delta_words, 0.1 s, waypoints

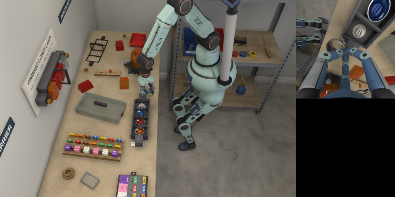R -13 1235 1125, 0 100 1, -100 0 5, 0, tips 0 -8 146, 6 4 145, -6 3 146. Base. Camera 1323, 0 76 65, 100 0 0

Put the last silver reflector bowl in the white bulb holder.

R left 39 down 9 near 51 cw 2t500511494i493493495m510491492 B500500500
